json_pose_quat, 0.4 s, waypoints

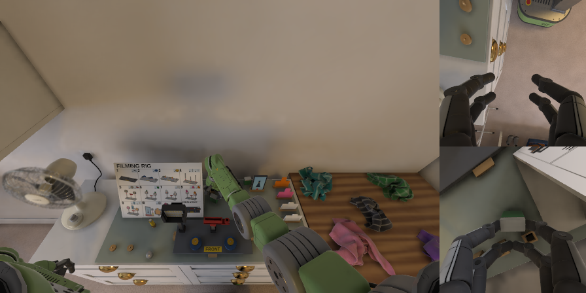R 591 23 63, 0 0 -100, 47 88 0, 32, tips 18 -23 146, 18 24 146, -18 5 141, -18 -6 141. L 196 550 142, 0 0 -100, -99 -16 0, 59, tips 18 38 146, 18 -37 147, -18 -37 147, -18 37 147. Base. Camera 115 3 886, 72 0 -70, 0 -100 0
{"right": {"position": [0.591, 0.023, 0.063], "rotation": [0.001, 0.244, 0.970, 0.001], "gripper": 0.032, "thumb": [0.018, -0.023, 0.146], "index": [0.018, 0.024, 0.146], "middle": [-0.018, 0.005, 0.141], "ring": [-0.018, -0.006, 0.141]}, "left": {"position": [0.196, 0.550, 0.142], "rotation": [0.002, 0.763, -0.647, 0.001], "gripper": 0.059, "thumb": [0.018, 0.038, 0.146], "index": [0.018, -0.037, 0.147], "middle": [-0.018, -0.037, 0.147], "ring": [-0.018, 0.037, 0.147]}, "base": [0.000, 0.000, 0.000]}

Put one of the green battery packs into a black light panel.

{"right": {"position": [0.574, 0.005, 0.121], "rotation": [0.001, 0.211, 0.977, 0.000], "gripper": 0.017, "thumb": [0.018, -0.013, 0.144], "index": [0.018, 0.009, 0.142], "middle": [-0.018, 0.009, 0.142], "ring": [-0.018, -0.009, 0.143]}, "left": {"gripper": 0.058, "middle": [-0.018, -0.038, 0.147], "ring": [-0.018, 0.038, 0.147]}}
